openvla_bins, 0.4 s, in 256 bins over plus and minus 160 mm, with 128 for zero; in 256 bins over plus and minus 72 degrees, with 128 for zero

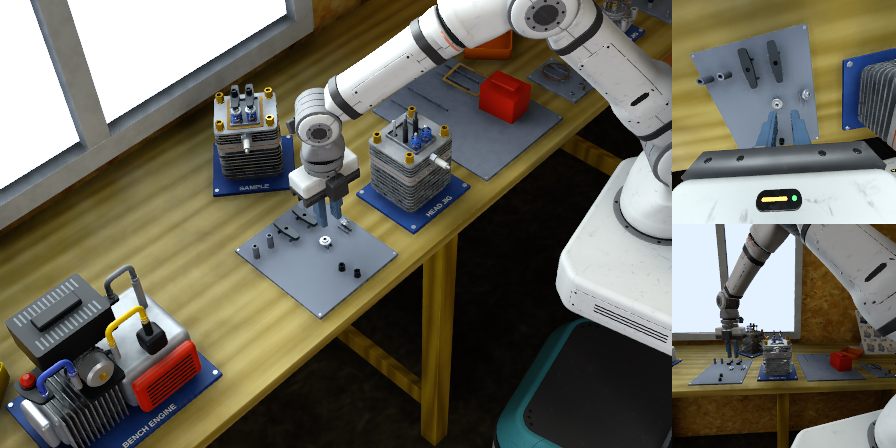R -12 -15 1607, 7 67 74, 79 -49 36, 19. Base. Camera 1247, -6 -67 -74

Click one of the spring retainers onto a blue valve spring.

122 146 141 128 124 124 44 128 128 128
